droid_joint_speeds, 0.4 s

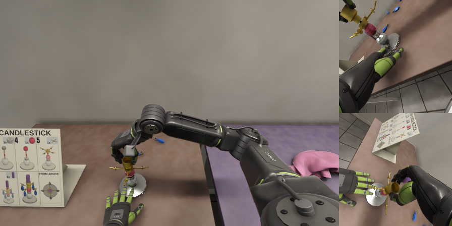R joints 52 47 -50 115 58 -75 20, 477 -147 164, 0 0 -100, 81 59 0, 27, tips 13 24 124, 23 67 125, 5 67 125, -9 40 59, -21 40 53. L joints 77 6 -122 108 -160 69 -80, 374 -68 -11, 10 4 -99, -87 48 -7, 49, tips 69 -88 87, 34 -146 94, 5 -157 98, -23 -148 93, -49 -122 84. Torso joints 458. Base. Camera 93 -53 624, 66 -48 -58, -59 -81 0

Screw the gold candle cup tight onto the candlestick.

[0.02, -0.44, -0.15, 0.17, -1.02, -1.10, 1.76, 0.87, -0.001, -0.008, 0.004, 0.000, 0.004, 0.001, 0.000, 0.000, 0.000, 0.000, 0.003, -0.002, -0.002, 0.001, -0.005, 0.00, 0.00, 0.00, 0.00, 0.00, 0.00, 0.00, 0.64, 0.000, 0.000, 0.000, 0.001, -0.001, -0.003, 0.002, -0.001, -0.001, 0.000, 0.000, 0.000, 0.000, 0.000, 0.000, 0.000, 0.000, 0.000, 0.000]
